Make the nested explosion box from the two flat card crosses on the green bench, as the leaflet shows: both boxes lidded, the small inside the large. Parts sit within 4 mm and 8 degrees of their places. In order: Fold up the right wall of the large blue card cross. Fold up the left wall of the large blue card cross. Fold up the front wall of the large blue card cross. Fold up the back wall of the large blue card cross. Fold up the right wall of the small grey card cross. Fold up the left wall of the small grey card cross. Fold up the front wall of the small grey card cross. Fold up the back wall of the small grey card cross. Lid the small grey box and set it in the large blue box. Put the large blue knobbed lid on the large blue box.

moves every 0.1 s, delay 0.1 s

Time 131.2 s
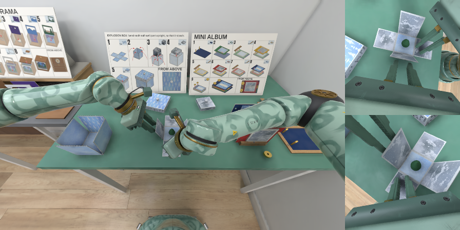C548 R498606306465586537572500569014e588552300 L482598317550587499498500400024e389547286 E500549

hold
hold
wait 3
L500501501
hold
hold
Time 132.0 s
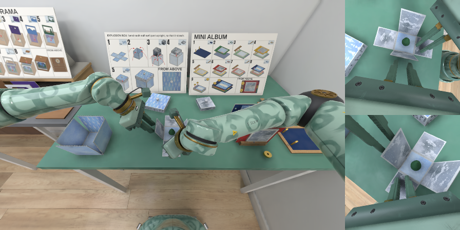C548 R498606306465586537572500569014e588552300 L481598317550587499498500400024e389547286 E500549

hold
L499499501500500500516
L498498501500500499540
R500504499 L498496500500500497540
R500501498499500499503 L498494500500500494529
R501495496499502499503 L499492501500500489500
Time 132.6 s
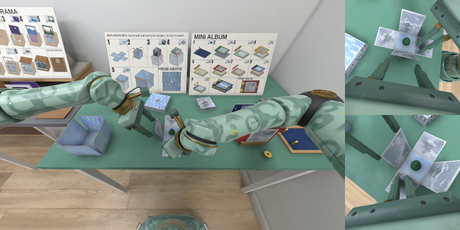C548 R498606306465586537572500569015e588552300 L481597317553585499498500400081e387548284 E500549

R501489494498505499511 L501491500499500486500
R501487493497510499500 L505494500499500486500
R502490494496513498512 L508499500500500489500
R502495495495515498500e483488505 L512506500500500494500
R502497495495517498512e483485506 L514511499500500497500
